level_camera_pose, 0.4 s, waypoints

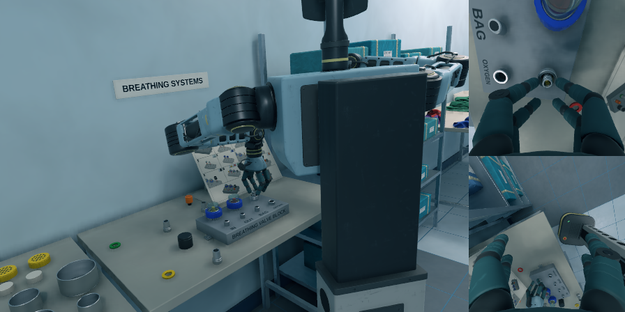R 425 231 1225, 0 100 0, 27 0 -96, 112, tips 19 -66 131, 19 66 131, -19 66 131, -19 -66 131. L 46 448 1181, 0 100 0, -75 0 66, 23, tips 19 20 131, 19 -19 131, -19 -17 131, -19 17 131. Base. Camera 525, -2 25 97, 100 9 0
R606558556500600500527500404112t500500500i500500500m500500500r500500500 L512612545500600500425500566023t500500500i500500500m500500500r500500500 B500500500

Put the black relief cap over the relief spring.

L508605541500600500423500564044t500511500i500487500m500486500r500515500
